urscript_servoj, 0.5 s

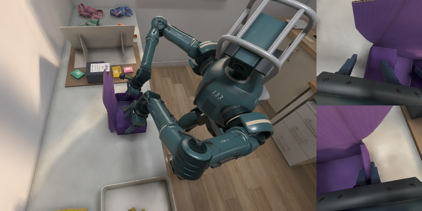R joints 103 48 -120 119 -125 62 85, 487 -198 36, 50 -1 -87, -2 -100 0, 9. L joints 114 18 -114 109 76 -67 -86, 484 29 117, 49 0 -87, -1 -100 0, 66. Torso joints 333. Base. Camera 475 416 815, -18 -56 -81, -98 17 10
servoj([1.7983, 0.8420, -2.0936, 2.0842, -2.1767, 1.0778, 1.4759]) # right
rq_move(235) # right
servoj([1.9959, 0.3100, -1.9937, 1.9021, 1.3289, -1.1741, -1.4928]) # left
rq_move(103) # left
set_torso([0.333])
set_base([0.000, 0.000, 0.0000])

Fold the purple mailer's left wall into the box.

servoj([1.7966, 0.8420, -2.0941, 2.0860, -2.1835, 1.0765, 1.4799]) # right
rq_move(239) # right
servoj([1.9228, 0.2026, -2.0110, 1.8338, 1.2706, -1.1586, -1.4226]) # left
rq_move(102) # left
